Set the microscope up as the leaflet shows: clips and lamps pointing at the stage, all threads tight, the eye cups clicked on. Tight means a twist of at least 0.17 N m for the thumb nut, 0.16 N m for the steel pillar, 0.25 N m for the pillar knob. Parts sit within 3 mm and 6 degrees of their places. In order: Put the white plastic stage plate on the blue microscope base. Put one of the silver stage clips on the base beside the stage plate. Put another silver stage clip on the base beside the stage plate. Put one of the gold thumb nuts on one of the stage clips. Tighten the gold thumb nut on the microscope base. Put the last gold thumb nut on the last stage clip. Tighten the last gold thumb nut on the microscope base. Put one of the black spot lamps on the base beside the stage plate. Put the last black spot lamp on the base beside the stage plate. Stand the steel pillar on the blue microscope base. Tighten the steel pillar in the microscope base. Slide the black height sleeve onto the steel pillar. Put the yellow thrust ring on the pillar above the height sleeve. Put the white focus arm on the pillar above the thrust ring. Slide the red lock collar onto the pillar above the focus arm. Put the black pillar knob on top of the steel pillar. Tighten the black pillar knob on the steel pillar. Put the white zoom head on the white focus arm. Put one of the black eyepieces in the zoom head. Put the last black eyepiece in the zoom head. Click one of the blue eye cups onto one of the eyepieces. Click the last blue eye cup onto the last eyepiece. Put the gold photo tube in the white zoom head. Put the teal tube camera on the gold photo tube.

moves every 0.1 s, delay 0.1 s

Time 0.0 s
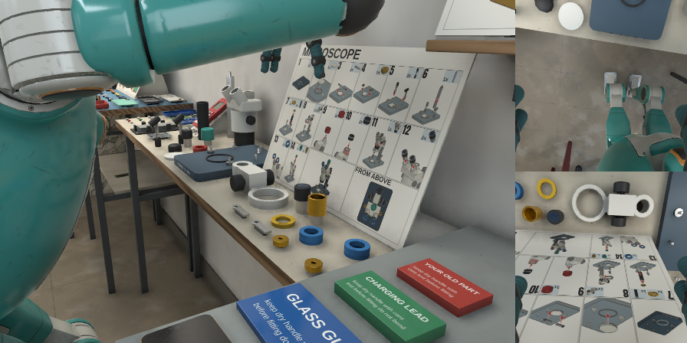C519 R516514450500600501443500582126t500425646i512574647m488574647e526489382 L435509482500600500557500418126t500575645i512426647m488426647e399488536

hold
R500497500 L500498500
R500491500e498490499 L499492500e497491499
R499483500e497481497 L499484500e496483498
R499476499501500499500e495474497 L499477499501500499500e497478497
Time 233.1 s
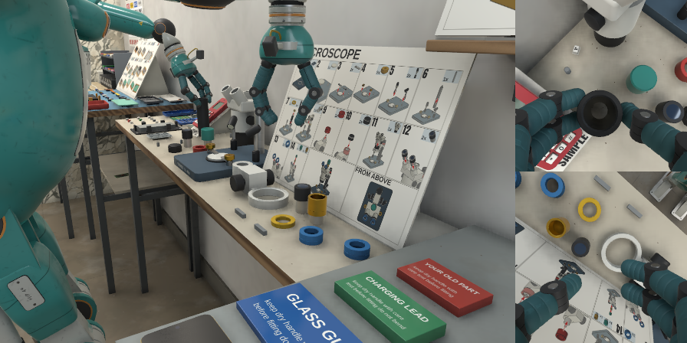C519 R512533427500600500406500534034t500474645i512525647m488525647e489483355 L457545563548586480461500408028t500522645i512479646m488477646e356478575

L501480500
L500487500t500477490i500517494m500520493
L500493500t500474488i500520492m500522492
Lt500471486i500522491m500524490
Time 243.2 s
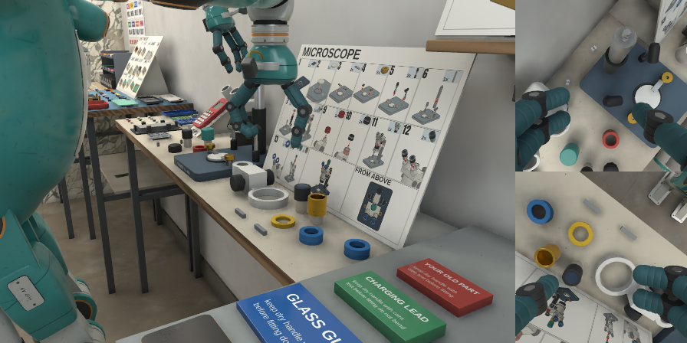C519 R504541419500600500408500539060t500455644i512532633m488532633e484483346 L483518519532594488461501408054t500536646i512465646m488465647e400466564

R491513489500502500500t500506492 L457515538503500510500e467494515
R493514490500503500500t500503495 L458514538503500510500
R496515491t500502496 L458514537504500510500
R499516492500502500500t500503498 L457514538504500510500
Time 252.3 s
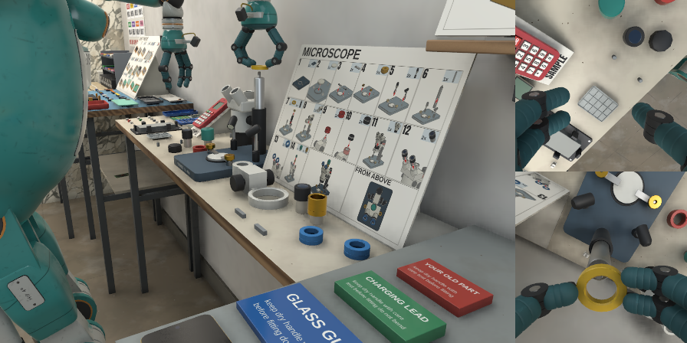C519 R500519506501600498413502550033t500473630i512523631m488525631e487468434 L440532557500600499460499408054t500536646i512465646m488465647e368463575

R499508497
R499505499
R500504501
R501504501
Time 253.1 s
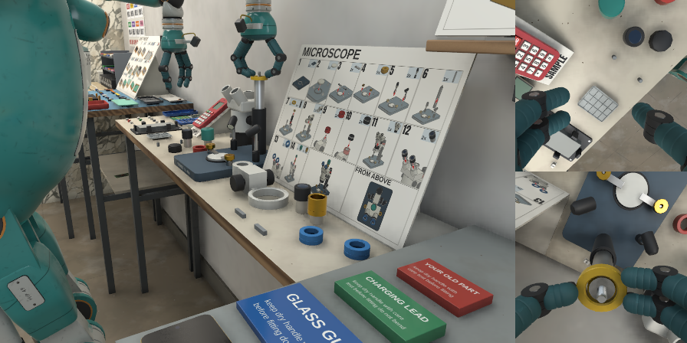C519 R499524505501600497413502550033t500473630i512523631m488525631e488471432 L440532557500600499460499408054t500536646i512465646m488465647e368463575

hold
hold
R500505500
R500511500
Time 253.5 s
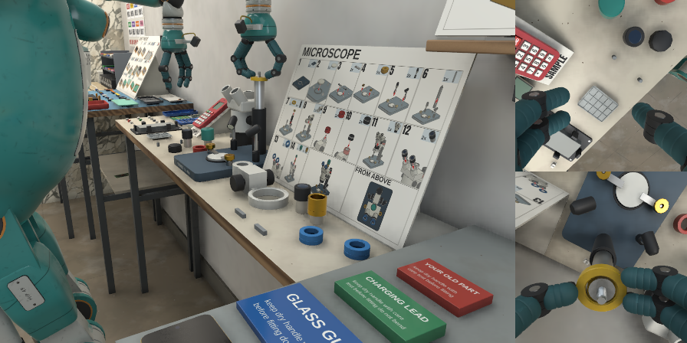C519 R499525505501600497413502550033t500473630i512523630m488524631e488471432 L440532557500600499460499408054t500536646i512465646m488465647e368463575

R500515500
R500515500
R500515499
R500515499
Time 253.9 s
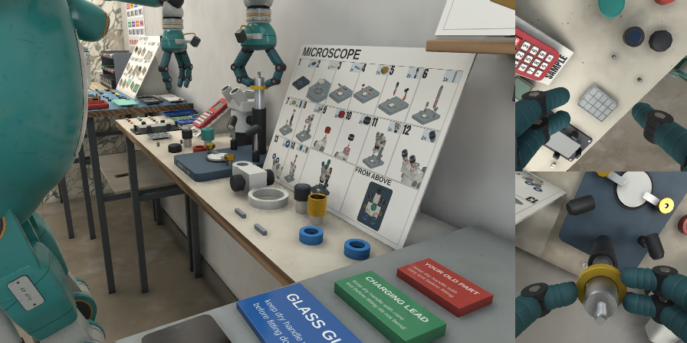C519 R499530505501600497413502550033t500473630i512523630m488524631e487474432 L440532557500600499460499408054t500536646i512465646m488465647e368463575

R500515500
R500515500
R500513499
R500511499
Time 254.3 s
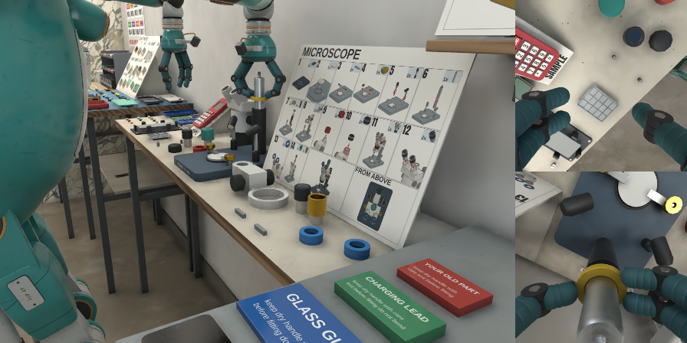C519 R499537505501600497413502550033t500473630i512523630m488524631e487477432 L440532557500600499460499408054t500536646i512465646m488465647e368463575

R500509500
R500507500
hold
hold
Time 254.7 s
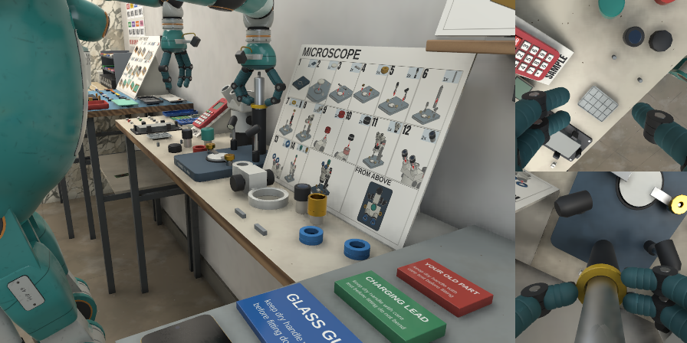C519 R499541505501600497413502550033t500473630i512523630m488524631e487480432 L440532557500600499460499408054t500536646i512465646m488465647e368463575

hold
Rt500502499i500498499m500498500
Rt500501500i500499500m500499500
Rt500498500i500502500m500502500
Rt500497500i500503500m500503500
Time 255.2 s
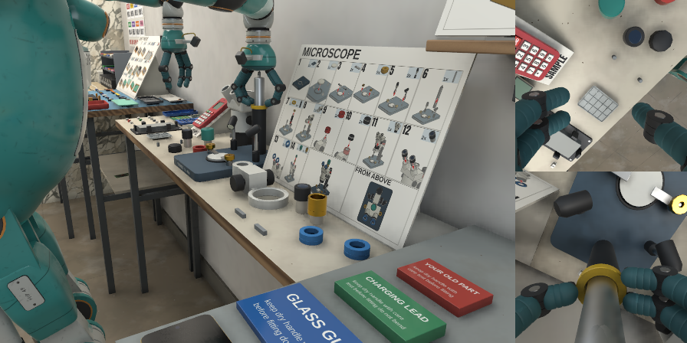C519 R499541505501600497413502550034t500473630i512523630m488525631e487480432 L440532557500600499460499408054t500536646i512465646m488465647e368463575

Rt500495500i500505500m500505500
Rt500494500i500507500m500506500
Rt500496500
R500500500
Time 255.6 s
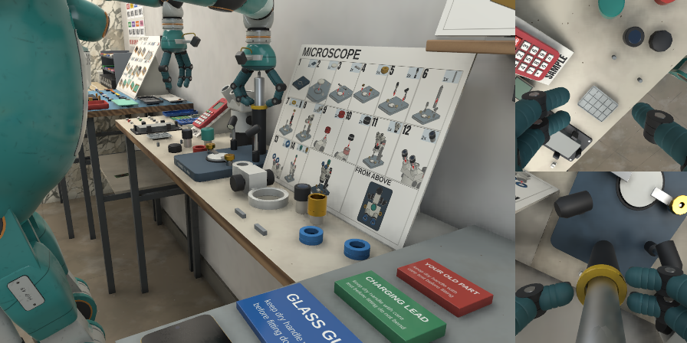C519 R499541505501600497413502550042t500469630i512527630m488529631e487480432 L440532557500600499460499408054t500536646i512465646m488465647e368463575

Ri500502500
hold
hold
R500491500
R500480500t500501499
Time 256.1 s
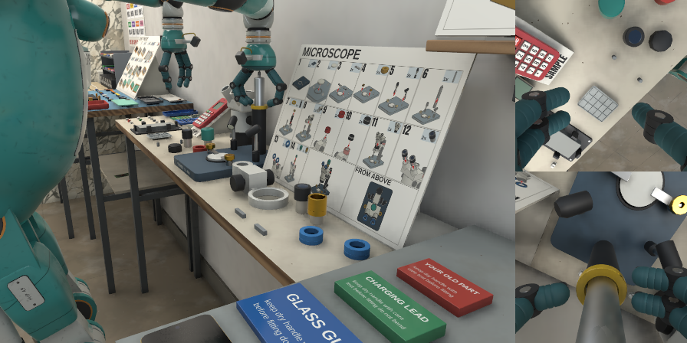C519 R499541504501600497413502550048t500467630i512531631m488532631e487480432 L440532557500600499460499408054t500536646i512465646m488465647e368463575

R500468501
R500460501
R500456500
R500458500
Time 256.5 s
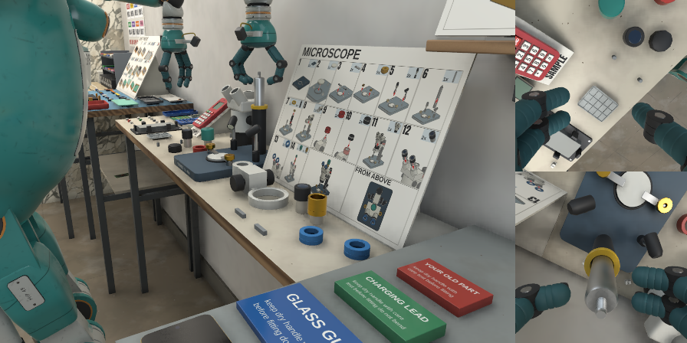C519 R499526505501600498413502550047t500468629i512531631m488532631e488473432 L440532557500600499460500408054t500536646i512465646m488465647e368463575

R500468500
R500478500
R500489500
hold
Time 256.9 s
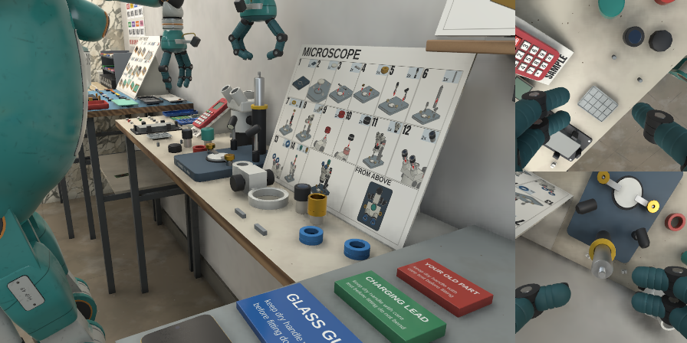C519 R499513505501600498413502550047t500468629i512531631m488532631e487465432 L440532557500600499460499408054t500536646i512465646m488465647e368463575

hold
Rt500499501
Rt500495506i500505505m500505505
Rt500483515i500518514m500518514
Rt500470516i500533516m500533516
Rt500464510i500536510m500536510
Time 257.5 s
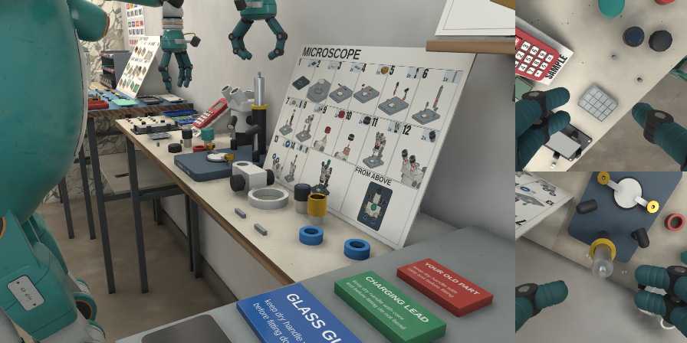C519 R499513505501600497413502550059t500462636i512537636m488538637e487464432 L440532557500600499460499408054t500536646i512465646m488465647e368463575

Rm500524503
Rt500486499i500512500m500511499
hold
Rm500501500
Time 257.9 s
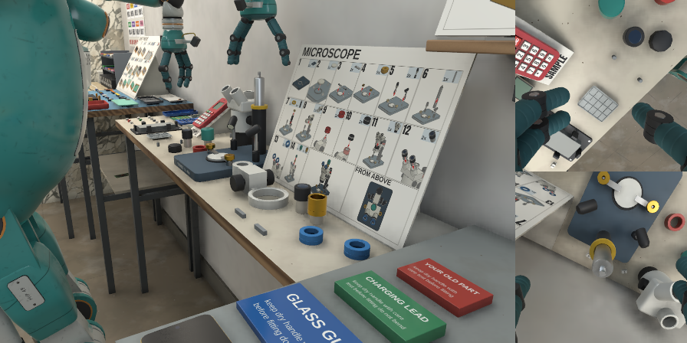C519 R499513505501600497413502550126t500426646i512574646m488573647e487464432 L440532557500600499460499408054t500536646i512465646m488465647e368463575

R500500499500499500500t500504500i500495500m500496500
R500502495500494500500t500512500i500487500m500488500
R499505490500486500500t500512500m500488500
R498509482500475501500t500502500i500501500m500499500
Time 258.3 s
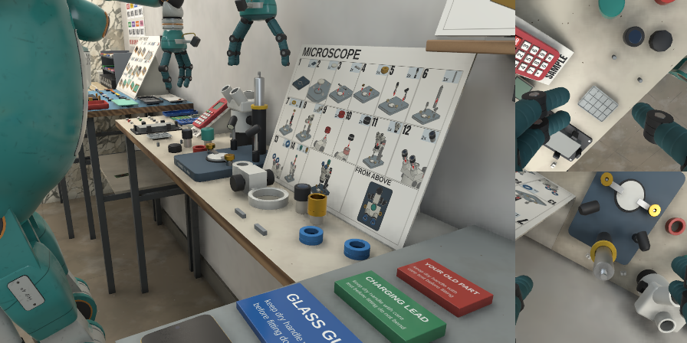C519 R499514503501600497410502544116t500433646i512566647m488566647e488465431 L440532557500600499460499408054t500536646i512465646m488465647e368463575

R498512475501465501500t500503501i500499501m500498501
R498513471501459501500t500500499i500497500m500498500
R497514468500455501500t500502499i500497499
R496516467500453501500t500502499i500498499
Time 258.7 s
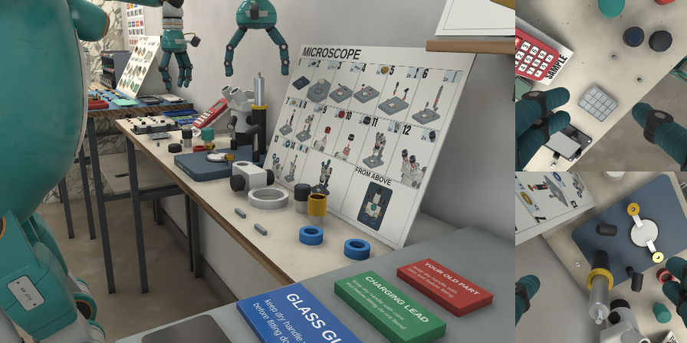C519 R498519492501600499401501490108t500437646i512562648m488562647e493468420 L440532557500600499460499408054t500536646i512465646m488465647e368463575

R497516467500453501500t500502500
R497516467500452501500t500506501i500497501m500497501
R497517467499453501500t500500501i500499500m500499500
R497521468499453501500t500499500m500501500
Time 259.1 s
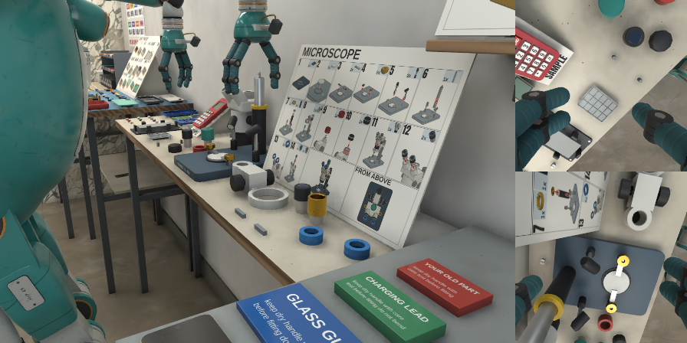C519 R497526477501600500433501426103t500440646i512561647m488560647e497472404 L440532557500600499460499408054t500536646i512465646m488465647e368463575

R497526469500452501500
R497534470500453502500
R497541471499454501500
R498541474499457501500
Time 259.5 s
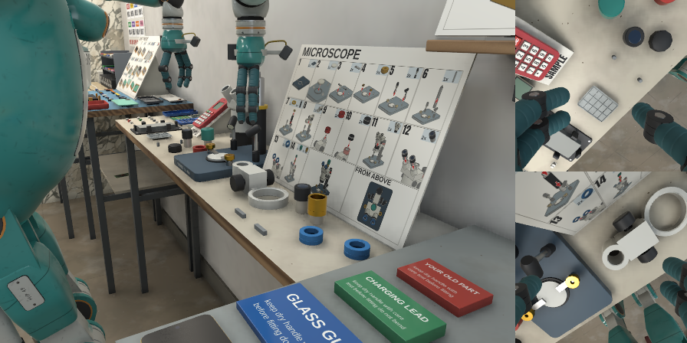C519 R496539463500600500499500400106t500438646i512561647m488561647e498477390 L440532557500600499460499408054t500536646i512465646m488465647e368463575

R498536477500463501500
R498526483500473500500
R499517489500482500500
R500508496500491500500
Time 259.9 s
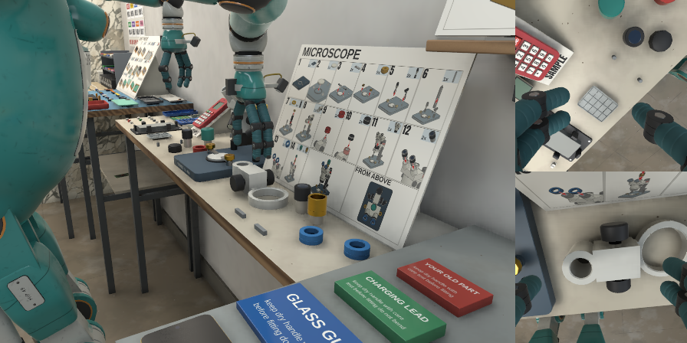C519 R495553455500600499547499412106t500438646i512561647m488561647e497482381 L440532557500600499460499408054t500536646i512465646m488465647e368463575

R500503499
hold
hold
R498507502500501500500
R497515503
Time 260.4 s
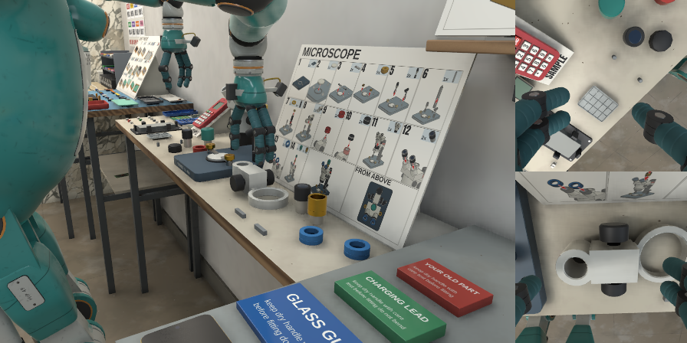C519 R495555454500600499551499414106t500438646i512561647m488561647e496483380 L440532557500600499460499408054t500536646i512465646m488465647e368463575

R498521502500501501500
R500521501
R500517500
R500510500
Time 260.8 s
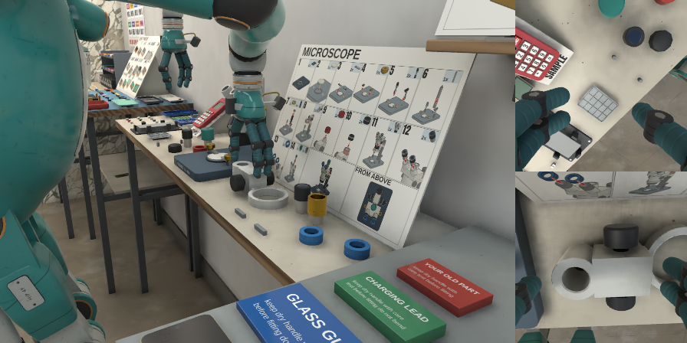C519 R494563455499600499550500413106t500438646i512561647m488561647e496488382 L440532557500600499460499408054t500536646i512465646m488465647e368463575

R500505500
hold
hold
Rt500504500i500496500m500497500
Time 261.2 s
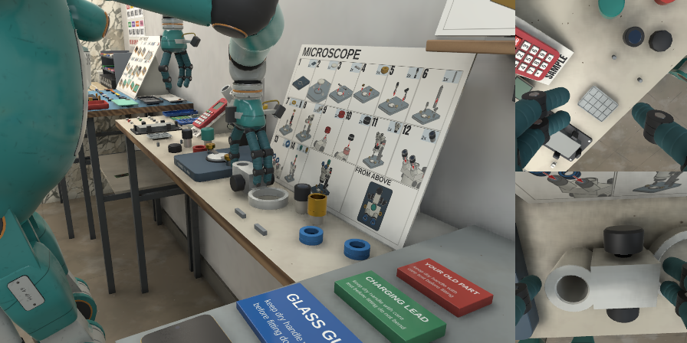C519 R494566455499600500550500413106t500438646i512561647m488561647e495489382 L440532557500600499460499408054t500536646i512465646m488465647e368463575

Rt500505500i500495500
Rm500497500
Ri500495500m500496500
Rt500502500i500495500
Ri500495500m500496500
Rt500502500i500495500m500496500
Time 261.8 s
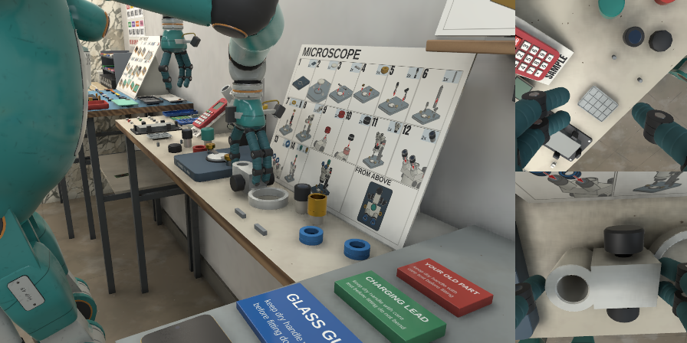C519 R494566455499600500550500413095t500443646i512554647m488556647e495489382 L440532557500600499460499408054t500536646i512465646m488465647e368463575

Rt500503500i500499500m500496500
Rt500503500i500501500m500496500
Rt500504500i500501500m500496500
Rm500501500
Rt500499500i500499500m500500499
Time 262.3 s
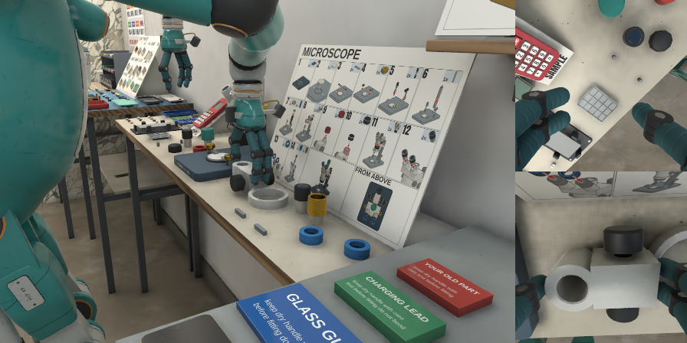C519 R494566455499600500550500413090t500447646i512554647m488553647e495489382 L440532557500600499460499408054t500536646i512465646m488465647e368463575

Rt500512500i500489500m500490500
Rt500525499i500479500m500479500
Rt500534495i500473498m500473498
hold
Rt500535494i500472497m500472497
hold
R500499500
R500494501
